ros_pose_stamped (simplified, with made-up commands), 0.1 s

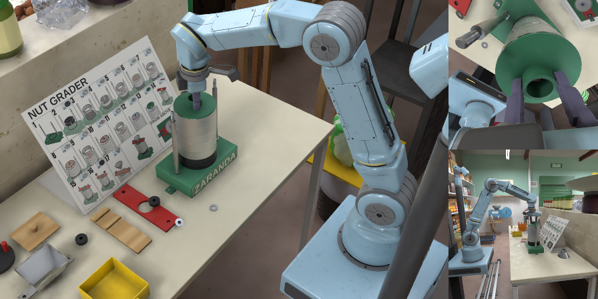R 539 91 241, 1 0 -100, 81 -58 0, 37. Base. Camera -158 844 1091, 45 -55 -70, -78 -63 0
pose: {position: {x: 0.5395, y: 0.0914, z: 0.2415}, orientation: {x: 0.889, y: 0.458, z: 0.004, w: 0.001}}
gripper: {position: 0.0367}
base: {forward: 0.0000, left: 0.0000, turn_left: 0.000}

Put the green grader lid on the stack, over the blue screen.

pose: {position: {x: 0.5397, y: 0.0913, z: 0.2407}, orientation: {x: 0.889, y: 0.458, z: 0.003, w: -0.004}}
gripper: {position: 0.0469}
base: {forward: 0.0000, left: -0.0002, turn_left: 0.000}
